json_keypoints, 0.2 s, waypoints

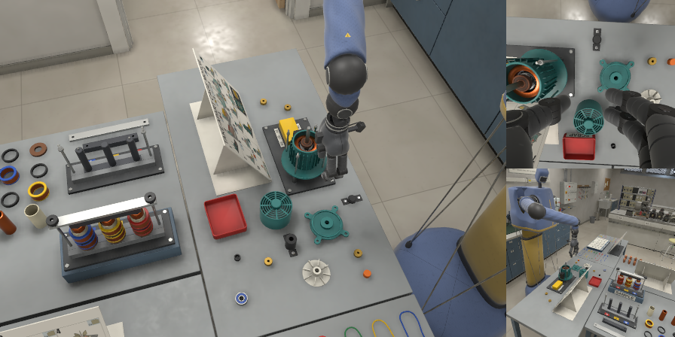R 630 -196 241, 1 -2 -100, 1 100 -2, 47, tips 0 -40 177, 15 29 178, -15 30 178. Base. Camera 1033 485 1357, -15 -54 -83, -96 27 0
{"arm": {"points": [628.9, -194.0, 360.9, 629.5, -229.1, 241.4, 629.9, -162.5, 240.4], "thumb": [0.0, -39.7, 176.8], "index": [15.2, 29.4, 178.4], "middle": [-15.2, 29.6, 178.4]}, "base": [0.0, 0.0, 0.000]}

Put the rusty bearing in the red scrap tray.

{"arm": {"points": [630.6, -245.9, 392.4, 629.5, -267.7, 272.1, 630.1, -220.1, 272.8], "thumb": [0.0, -27.7, 176.8], "index": [15.2, 21.2, 178.4], "middle": [-15.2, 21.2, 178.3]}, "base": [-0.6, 0.3, 0.000]}
